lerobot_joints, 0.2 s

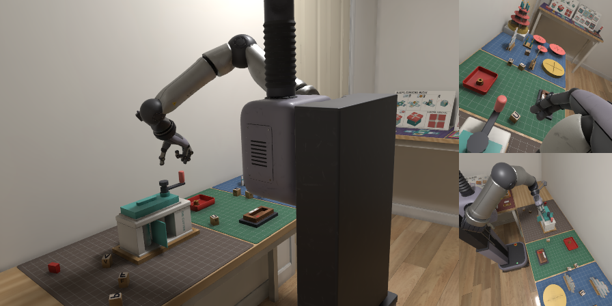R joints 133 1 48 97 113 85 0, 482 -20 268, 37 1 -93, -17 -98 -8, 62, tips 13 2 104, 20 76 106, 5 77 105, -8 34 55. Torso joints 831. Base. Camera -437 639 552, 69 -68 -23, -71 -70 -5
{"j1.pos": 133.1, "j2.pos": 0.9, "j3.pos": 47.9, "j4.pos": 96.5, "j5.pos": 112.6, "j6.pos": 85.1, "j7.pos": -0.5, "grip.pos": 76, "thumb_x.pos": 12.7, "thumb_y.pos": 2.1, "thumb_z.pos": 104.2, "index_x.pos": 19.6, "index_y.pos": 76.0, "index_z.pos": 105.7, "middle_x.pos": 5.4, "middle_y.pos": 76.6, "middle_z.pos": 105.5, "ring_x.pos": -8.4, "ring_y.pos": 33.8, "ring_z.pos": 55.1, "t1.pos": 830.6, "forward.pos": 0.0, "left.pos": 0.0, "turn_left.pos": 0.0}

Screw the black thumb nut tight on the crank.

{"j1.pos": 141.0, "j2.pos": 2.1, "j3.pos": 48.2, "j4.pos": 111.7, "j5.pos": 104.5, "j6.pos": 79.1, "j7.pos": 7.5, "grip.pos": 76, "thumb_x.pos": 12.6, "thumb_y.pos": 1.4, "thumb_z.pos": 104.4, "index_x.pos": 19.6, "index_y.pos": 76.0, "index_z.pos": 105.7, "middle_x.pos": 5.4, "middle_y.pos": 76.5, "middle_z.pos": 105.5, "ring_x.pos": -8.4, "ring_y.pos": 33.8, "ring_z.pos": 55.2, "t1.pos": 830.6, "forward.pos": -0.1, "left.pos": -0.2, "turn_left.pos": 0.0}
